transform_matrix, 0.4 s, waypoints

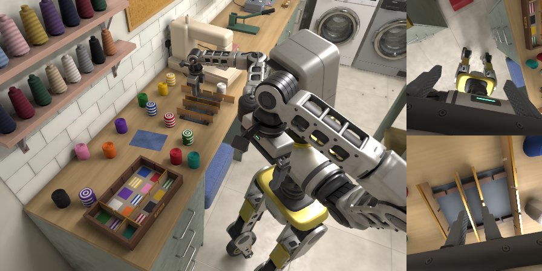R 32 -681 110, -4 -5 -100, -79 -60 7, 26. L 267 83 482, 0 0 -100, 0 -100 0, 110. Base. Camera 582 379 993, -34 -61 -71, -88 48 1
right matrix: 0.607 -0.793 -0.045 0.032 -0.795 -0.605 -0.052 -0.681 0.014 0.067 -0.998 0.110; gripper: 0.026
left matrix: 1.000 0.001 0.000 0.267 0.001 -1.000 -0.002 0.083 0.000 0.002 -1.000 0.482; gripper: 0.110
base: 0.000 0.000 0.000

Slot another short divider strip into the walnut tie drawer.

right matrix: 0.651 -0.759 -0.006 0.019 -0.759 -0.651 -0.003 -0.703 -0.002 0.007 -1.000 0.101
left matrix: 1.000 0.001 0.000 0.267 0.001 -1.000 -0.001 0.083 0.000 0.001 -1.000 0.483
